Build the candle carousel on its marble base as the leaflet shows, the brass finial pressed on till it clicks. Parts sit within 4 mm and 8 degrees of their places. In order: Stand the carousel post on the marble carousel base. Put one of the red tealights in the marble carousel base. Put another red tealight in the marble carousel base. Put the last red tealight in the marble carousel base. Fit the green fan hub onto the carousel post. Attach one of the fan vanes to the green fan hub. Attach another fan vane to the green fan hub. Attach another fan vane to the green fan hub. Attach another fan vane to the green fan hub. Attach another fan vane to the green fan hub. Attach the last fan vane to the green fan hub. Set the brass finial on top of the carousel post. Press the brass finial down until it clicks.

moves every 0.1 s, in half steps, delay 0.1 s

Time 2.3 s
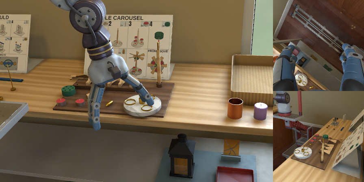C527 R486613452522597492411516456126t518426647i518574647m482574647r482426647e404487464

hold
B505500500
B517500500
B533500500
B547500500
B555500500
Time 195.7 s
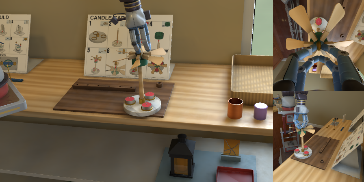C527 R501616569517599498511500599009t518489645i518514646m482506646r482496646e437486532

R500496500
hold
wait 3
R500500500t500518491i500472486m500474484r500526484
R500504500t500514494i500477490m500479489r500521489
R500506500t500512495i500481492m500482491r500517491
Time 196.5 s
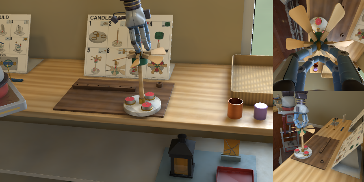C527 R501615569517599498513500599010t518489645i518514646m482506646r482496646e438486532

Rt500510496i500484494m500485493r500515493
R500502500t500509497i500486495m500487494r500513494
R500504500t500508497i500488496m500488495r500512495
Rt500507497i500489496m500489495r500511495
R500500500m500490495r500510495
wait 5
R500498500t500504499i500495498m500495498r500505498
Rt500501500i500499500m500499500r500501500
R500498500t500499500i500501500m500501500r500499500
hold
Rt500499499i500501499m500501499r500499499
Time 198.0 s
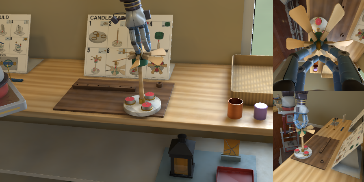C527 R501616569517599498513500599014t518486647i518517647m482509647r482494647e438486532

Rt500499500
Rt500495500i500504500m500505500r500495500
Rt500494500i500505500m500509500r500491500
Rt500496500i500503500r500489500
Rt500499500
Rt500501500i500499500
R500498500i500498500
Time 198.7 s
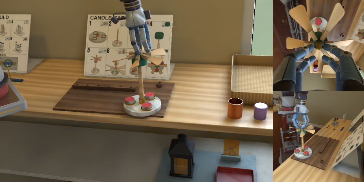C527 R501616569517599498513500599024t518480646i518521646m482517646r482483646e438486532

R500486500
R500472500t500498500i500501500m500503500r500497500
R499460492t500494500i500506500m500507500r500493500
R500456482t500491500i500509500m500510500r500490500
R503450460t500489500i500511500m500511500r500489500
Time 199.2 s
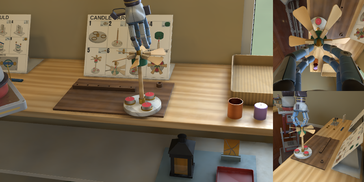C527 R501609568517599498513500599029t518477646i518523646m482522646r482478646e434482529

R504448443t500489500i500511500m500511500r500489500
R504448437t500489500i500511500m500512500r500489500
R503452444t500489500i500511500m500512500r500489500
R502464457497500500500i500509500r500491500
R502476470
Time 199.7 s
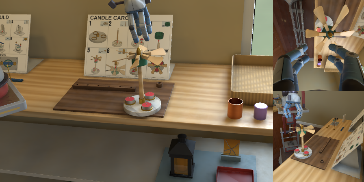C527 R502596554517599498513500599063t518460647i518539646m482539646r482461646e428474518

hold
R500496494
hold
hold
hold
